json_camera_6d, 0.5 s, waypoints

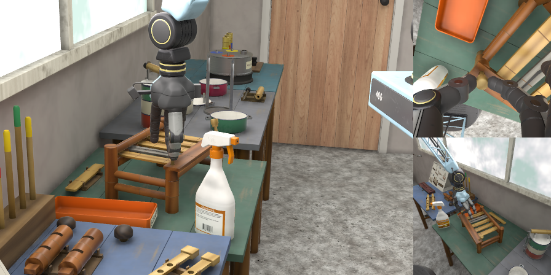R -80 24 1519, -2 95 31, -20 -31 93, 14, tips 0 -20 175, 30 95 176, 0 17 177, -30 98 175. Camera 654, 3 -95 -31
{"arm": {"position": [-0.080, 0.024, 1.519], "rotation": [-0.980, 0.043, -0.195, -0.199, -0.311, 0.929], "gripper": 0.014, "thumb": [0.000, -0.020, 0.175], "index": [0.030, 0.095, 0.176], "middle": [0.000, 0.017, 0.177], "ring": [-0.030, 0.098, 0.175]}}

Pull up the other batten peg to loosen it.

{"arm": {"position": [-0.080, 0.019, 1.518], "rotation": [-0.415, 0.269, -0.869, -0.910, -0.147, 0.389], "gripper": 0.000, "thumb": [0.000, -0.001, 0.167], "index": [0.030, 0.095, 0.176], "middle": [0.000, -0.011, 0.163], "ring": [-0.030, 0.097, 0.176]}}
